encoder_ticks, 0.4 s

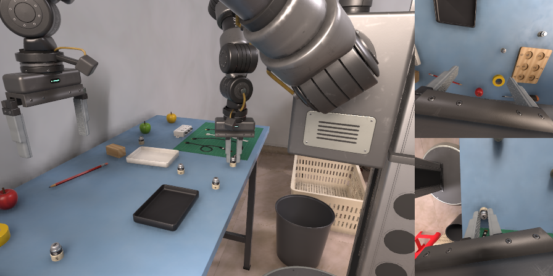R joints 117 -14 -119 126 -47 2 -70, 308 10 26, 0 0 -100, 91 42 0, 18. L joints -41 138 37 101 -68 31 138, 507 414 192, 0 0 -100, 0 100 0, 110. Torso joints 595. Base. Camera 58 728 370, 40 -85 -35, -91 -42 0
3376,1885,698,3485,1514,2073,1253,18,1583,3618,2467,3194,1273,2398,3618,110,595,0,0,2048

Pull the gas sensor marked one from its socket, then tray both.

3441,1952,763,3505,1517,2134,1242,0,1593,3549,2504,3235,1333,2405,3616,103,595,0,0,2048
